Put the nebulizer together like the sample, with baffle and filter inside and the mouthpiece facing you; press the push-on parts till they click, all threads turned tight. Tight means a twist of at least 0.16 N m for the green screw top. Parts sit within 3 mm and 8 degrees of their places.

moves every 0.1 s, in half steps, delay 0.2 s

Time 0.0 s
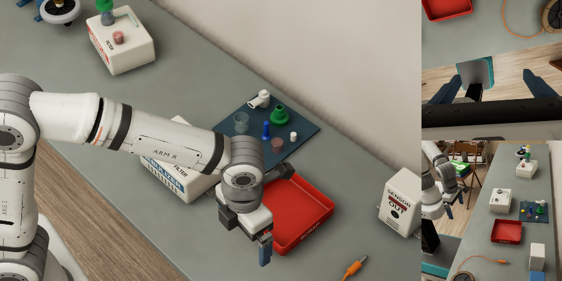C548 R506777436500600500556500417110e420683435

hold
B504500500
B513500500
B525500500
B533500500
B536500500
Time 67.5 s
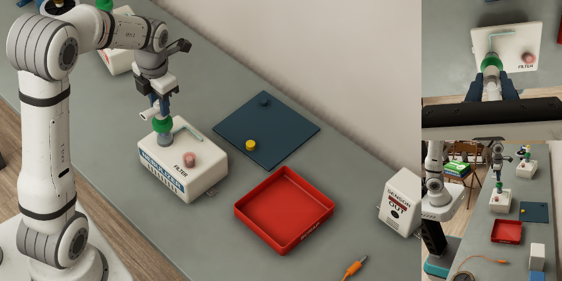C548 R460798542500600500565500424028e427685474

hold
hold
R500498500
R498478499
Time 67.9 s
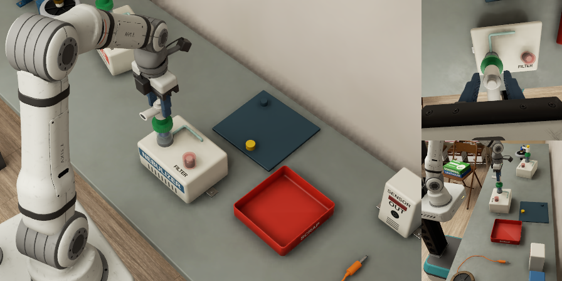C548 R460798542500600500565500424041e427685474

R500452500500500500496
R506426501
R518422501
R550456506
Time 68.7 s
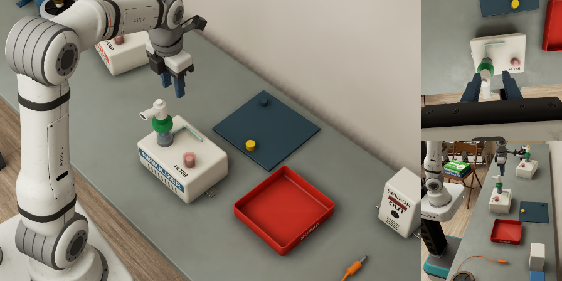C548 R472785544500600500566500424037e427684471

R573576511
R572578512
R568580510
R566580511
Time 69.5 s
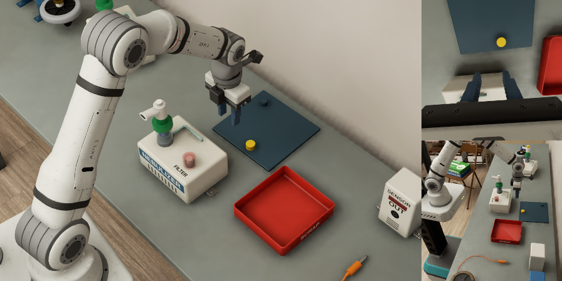C548 R502818549499600500566500425037e452700492

R543576507
R528560503
R513542501
R503522502
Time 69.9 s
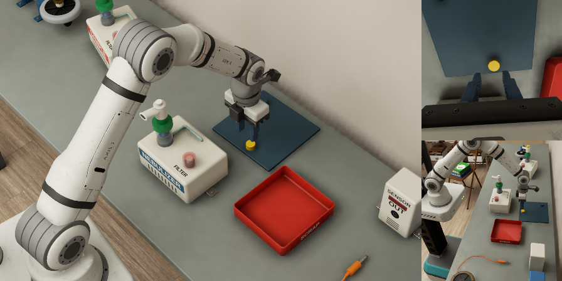C548 R512835550500600500567500426037e464712500

R500508500
hold
hold
hold
R500514500
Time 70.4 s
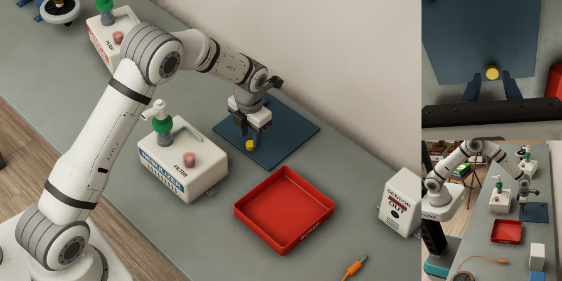C548 R513839551500600500567500426037e466716502

R499528497
R499530497
R498522499
R500510500
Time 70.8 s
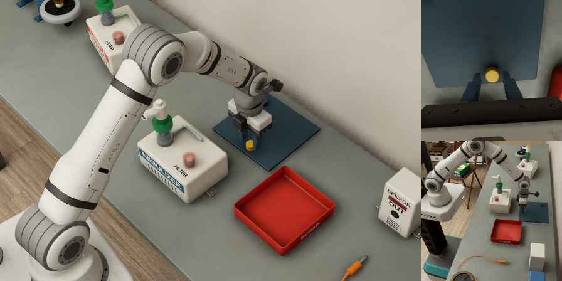C548 R513843550500600500567500426037e467718503

hold
R500500500
R500500500500500500463
hold
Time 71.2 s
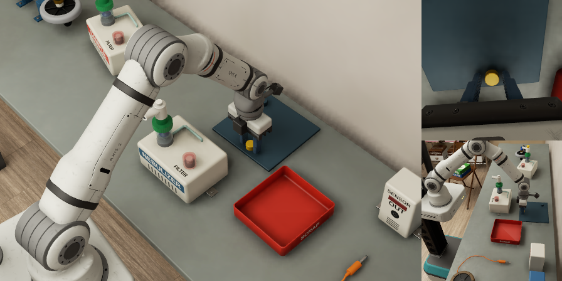C548 R513845550500600500567500426037e468719503

hold
hold
hold
hold
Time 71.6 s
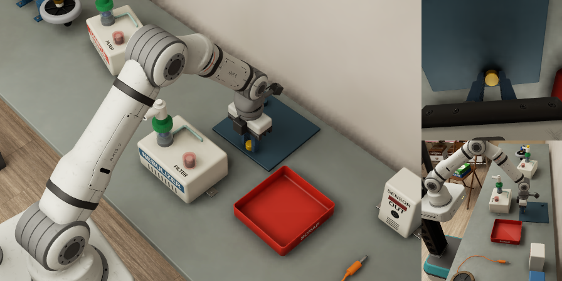C548 R513845550500600500567500426024e468719504

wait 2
R498474499
R494446499
R483420497
R473408495
R459402494
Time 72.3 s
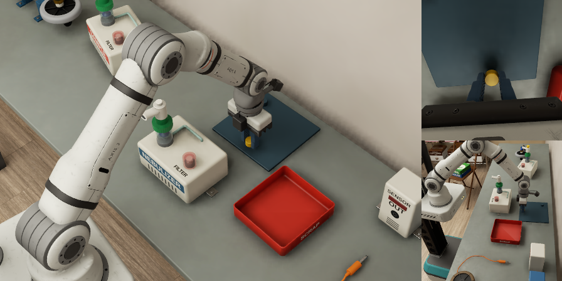C548 R513839550500600501567500426024e466716502

R449404493
R441408490
R436412490
R432416490
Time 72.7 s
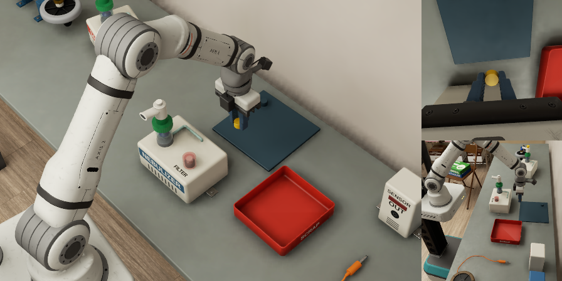C548 R505820549500600501567500426024e456703494

R427418489
R424422487
R419426487
R415432487
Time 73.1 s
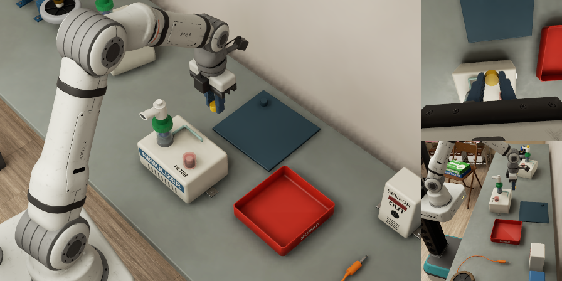C548 R490801547501600501567500426024e442692485

R412440487
R412458487
R417478488
R445508491
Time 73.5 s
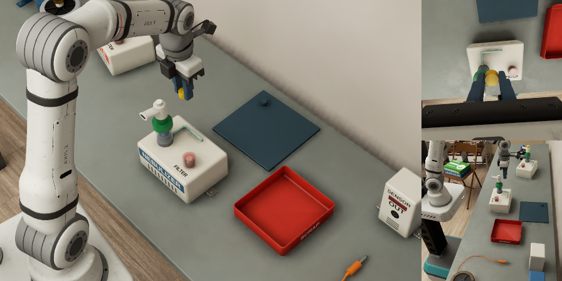C548 R472787544501600501567500426024e429685473

R474526496
R493524500
hold
hold
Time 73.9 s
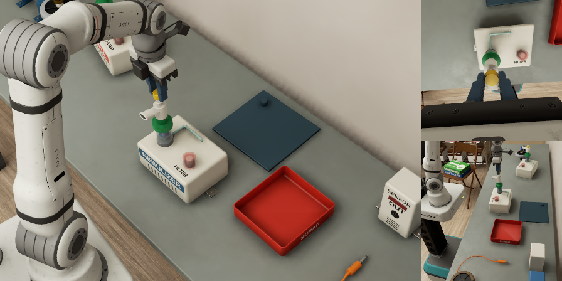C548 R460787542500600500567500426024e424683469

hold
hold
hold
R500506500
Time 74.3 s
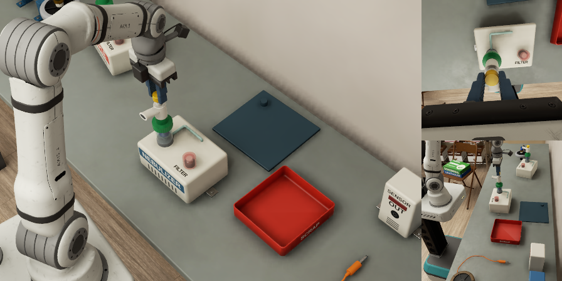C548 R460788542500600500567500426024e424683469

R500510500
R500512500
R501510498
R500510500
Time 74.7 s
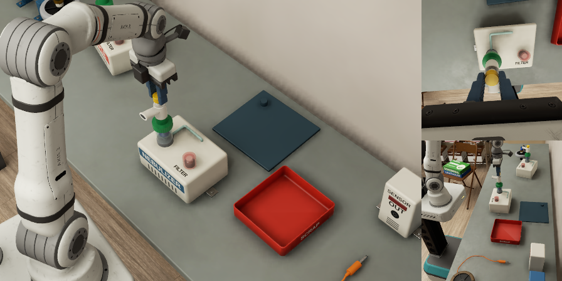C548 R460789542500600500567500426024e424683470

R500512500
hold
R500502500
hold
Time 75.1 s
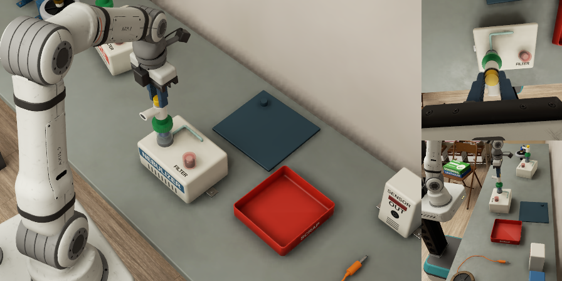C548 R460792542500600500567500426024e425684471

R500500500
hold
R500504500
R500508500
R500514500
R500518500
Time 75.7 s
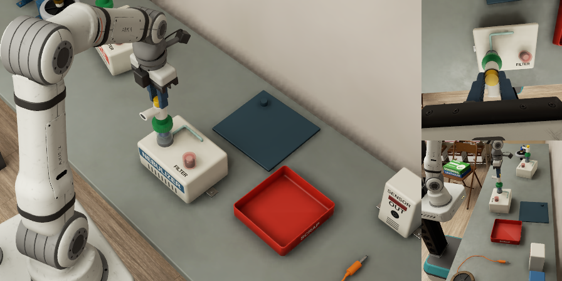C548 R460792542500600500567500426024e425684471

R500520500
R500524500
hold
hold
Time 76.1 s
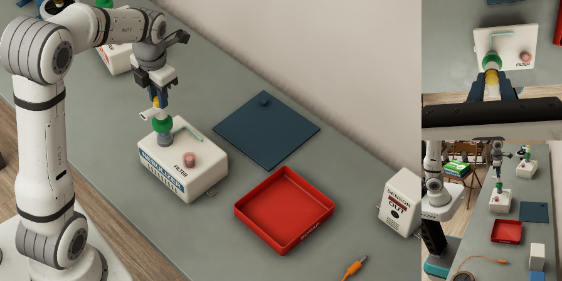C548 R460792542500600501567500426024e425684472

R500514500
R500506500
R500502500
R500498500
hold
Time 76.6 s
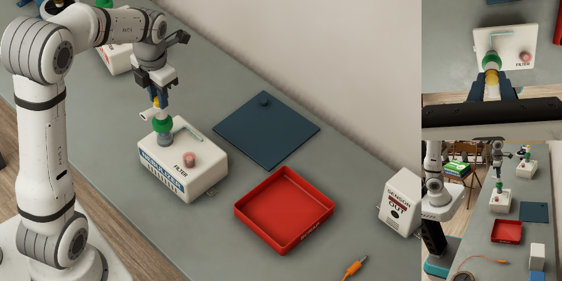C548 R460792542500600500567500426024e425684471

R500496500
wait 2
R500496500500500500512
hold
R498498499
hold
R500490500
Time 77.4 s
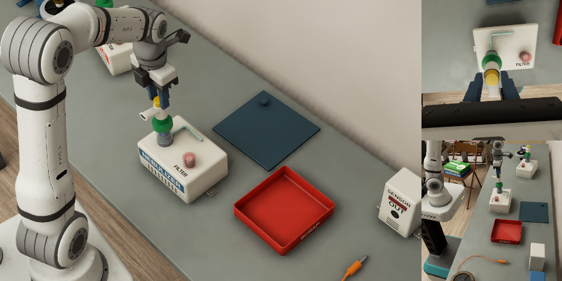C548 R460792542500600500567500426036e425684471

R500472500
R499450497500500500540
R497436493500500500540
R491430483500500500540
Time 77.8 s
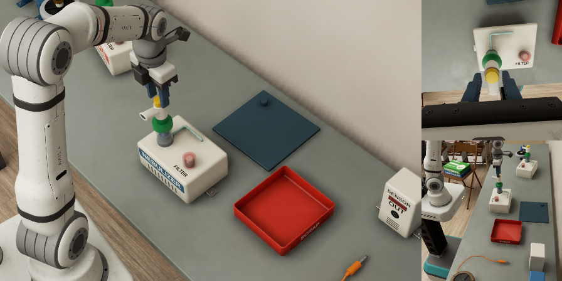C548 R460789542500600500567500426036e424683470

R483434469500500500540
R476446458500500500540
R473464451499500502540
R474478457497500501536
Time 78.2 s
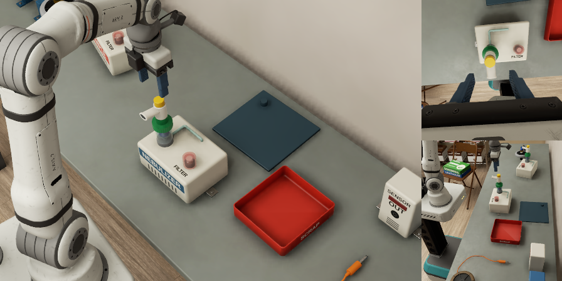C548 R458775539500600501567500426065e420681461

R482488468
R490496482
R495500492
hold
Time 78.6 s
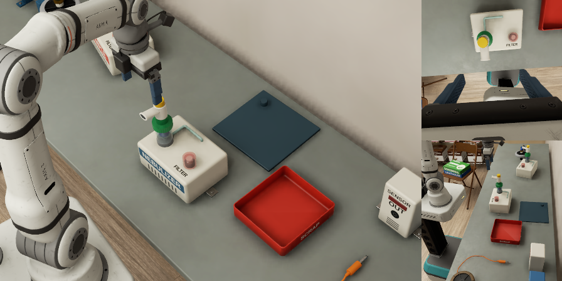C548 R453769530500600500567500426101e415680451

hold
hold
hold
hold
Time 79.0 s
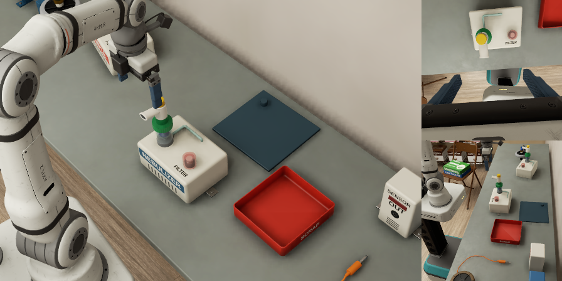C548 R452769529500600500567500426110e415680450

hold
hold
hold
hold
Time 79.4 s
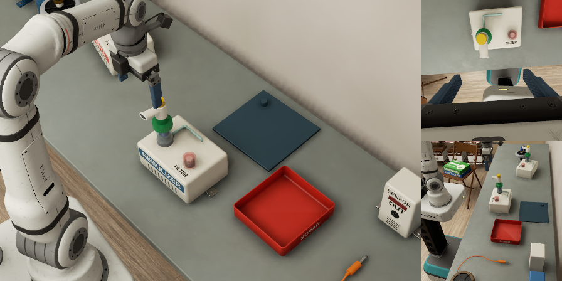C548 R452769529500600500567500426110e415680450

hold
hold
hold
hold
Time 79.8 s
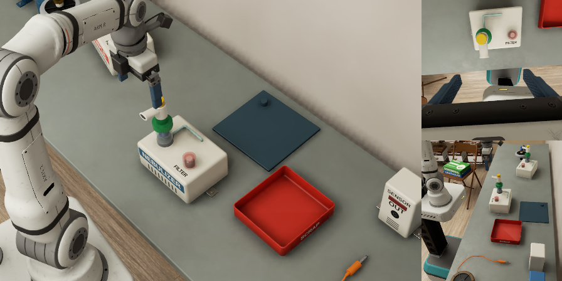C548 R452769529500600500567500426110e415680450

done
